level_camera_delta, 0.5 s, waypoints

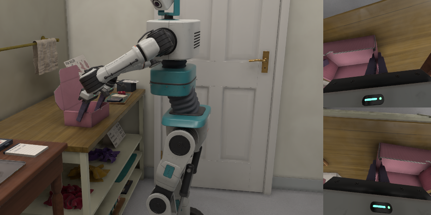R -364 543 1934, -42 90 11, -25 0 -97, 9. L -414 532 1715, -41 91 10, -25 0 -97, 8. Base. Camera 577, 0 26 96, 100 -1 0

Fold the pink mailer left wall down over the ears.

R500490500500500500522 L500499500501500500492 B500500500
